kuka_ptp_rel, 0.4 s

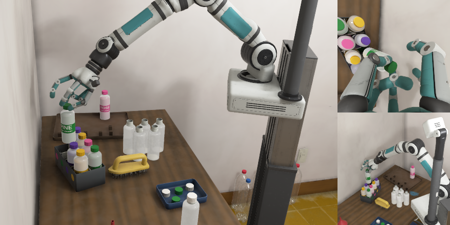R joints -22 42 85 53 21 -5, 743 358 289, 46 49 -74, 87 -39 29, 50, tips 0 -19 147, 55 -17 147, 34 46 146, -16 17 148, 20 6 93. Torso joints 889. Base. Camera 226 1565 854, 11 -90 -41, -99 -15 6

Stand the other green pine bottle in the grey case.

PTP_REL {A1 -0.19, A2 3.76, A3 -0.01, A4 8.86, A5 -2.64, A6 -9.71}
GRIP(35.2)
